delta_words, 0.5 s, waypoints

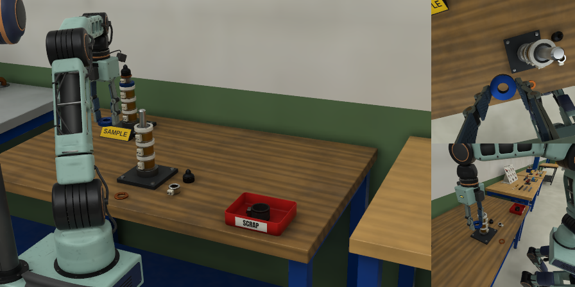R -357 611 1743, 0 100 0, 89 0 -46, 55. Base. Camera 818, -2 38 93, 100 4 0

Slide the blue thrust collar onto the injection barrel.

R right 84 up 53 near 5 tipaway 0 close 6 B500500500
